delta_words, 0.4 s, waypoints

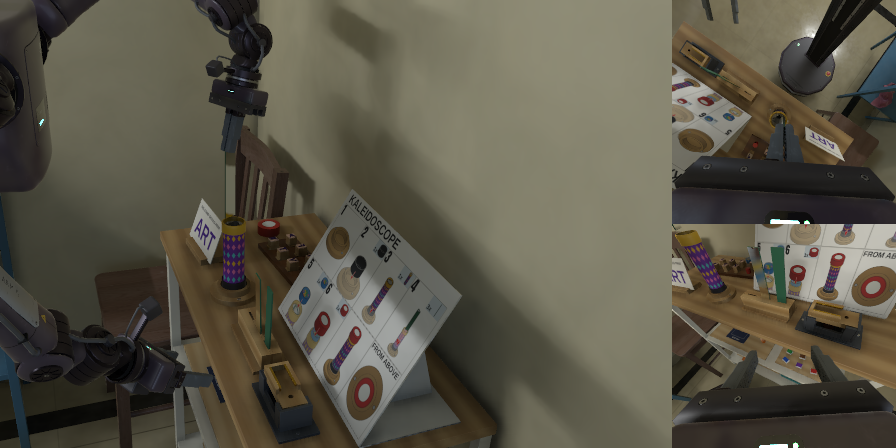R -198 726 918, 51 57 64, 78 0 -63, 76. L -182 479 1304, -17 96 -22, -79 -1 61, 2. Base. Camera 818, 3 44 90, 100 -6 0

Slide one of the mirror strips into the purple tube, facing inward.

R right 0 L right 1 down 90 near 1 tipaway 0 close 2 B500500500
